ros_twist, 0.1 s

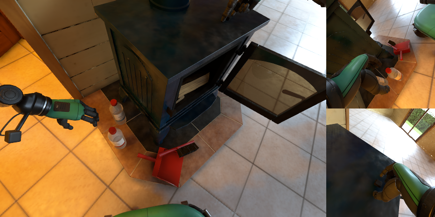R 818 -365 704, 13 10 -99, 56 -83 0, 33, tips 15 14 124, 15 80 125, 6 44 74, -10 40 66, -22 39 59. L 543 208 457, 0 0 -100, -9 100 0, 70, tips 15 -4 124, 21 -89 125, 4 -89 125, -12 -90 122, -26 -88 109. Camera 296 -15 978, 48 -14 -87, -15 -99 8

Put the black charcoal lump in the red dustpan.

right_twist: {linear: {x: -0.004, y: 0.010, z: 0.000}, angular: {x: -0.04, y: 0.01, z: 0.00}}
right_gripper: {position: 0.027}
right_thumb: {thumb_x: 0.003, thumb_y: 0.021, thumb_z: 0.000}
right_index: {index_x: 0.000, index_y: -0.025, index_z: 0.000}
right_middle: {middle_x: 0.000, middle_y: 0.000, middle_z: 0.000}
right_ring: {ring_x: 0.000, ring_y: 0.000, ring_z: 0.000}
right_little: {little_x: 0.000, little_y: 0.000, little_z: 0.000}
left_twist: {linear: {x: 0.000, y: -0.001, z: 0.000}, angular: {x: 0.00, y: 0.00, z: 0.00}}
left_gripper: {position: 0.070}
left_thumb: {thumb_x: 0.000, thumb_y: 0.000, thumb_z: 0.000}
left_index: {index_x: 0.000, index_y: 0.000, index_z: 0.000}
left_middle: {middle_x: 0.000, middle_y: 0.000, middle_z: 0.000}
left_ring: {ring_x: 0.000, ring_y: 0.000, ring_z: 0.000}
left_little: {little_x: 0.000, little_y: 0.000, little_z: 0.000}
